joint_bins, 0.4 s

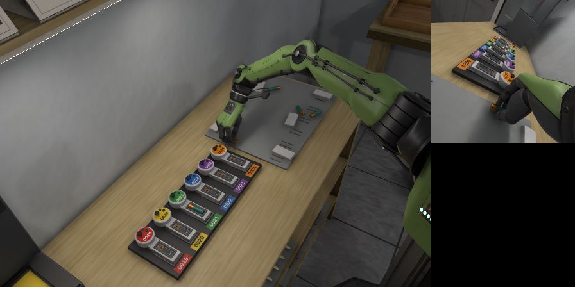R joints -56 84 45 61 63, 231 -669 29, 2 1 -100, 90 43 2, 8, tips 14 31 125, 24 53 126, 7 55 126, -10 41 58. Torso joints 643. Base. Camera 603 194 918, -25 -67 -70, -92 39 -5

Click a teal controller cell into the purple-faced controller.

128 129 127 129 129 0 128 128 128 128 128 128 128 127 127 128 128 128 158 128 128 128
